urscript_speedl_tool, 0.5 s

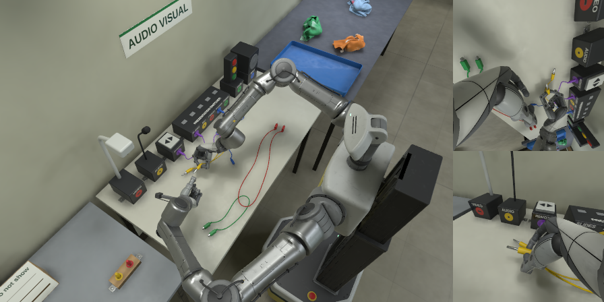R -124 1150 794, -30 86 -41, -81 0 58, 1, tips 18 38 122, 19 62 123, 7 48 69, -11 46 61. L -131 1051 647, 28 8 96, 2 -100 8, 11, tips 17 -31 122, 18 -71 123, 7 -47 80, -11 -44 71. Base. Camera 1206, 0 79 61, 100 0 0

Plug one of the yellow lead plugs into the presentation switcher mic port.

speedl(in_tool([-0.067, 0.015, -0.045, -0.22, 0.02, 0.53]), a=5) # right
rq_move(254) # right
set_thumb([0.000, 0.003, -0.001]) # right
set_index([0.002, -0.005, -0.003]) # right
set_middle([0.000, 0.000, -0.002]) # right
set_ring([0.000, 0.000, 0.000]) # right
speedl(in_tool([0.000, 0.000, 0.000, 0.00, 0.00, 0.00]), a=5) # left
rq_move(226) # left
set_thumb([0.000, 0.000, 0.000]) # left
set_index([0.000, 0.000, 0.000]) # left
set_middle([0.000, 0.000, 0.000]) # left
set_ring([0.000, 0.000, 0.000]) # left
set_base([0.000, 0.000, 0.000])
